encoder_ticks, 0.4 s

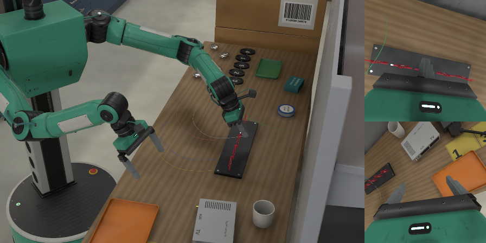R joints 75 -3 -32 52 -140 92 17, 827 6 1048, 34 31 -89, 29 -93 -22, 110. L joints 68 48 -62 75 -131 82 62, 764 475 910, 37 28 -88, 63 -78 2, 0. Torso joints 599. Camera 1825 -596 2005, -66 48 -57, 59 80 0
2898,2015,1688,2636,455,3092,2244,110,2820,2594,1340,2897,555,2980,2751,0,599

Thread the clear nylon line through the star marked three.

2898,2015,1688,2636,455,3092,2244,110,2832,2561,1369,2773,543,2932,2812,0,599
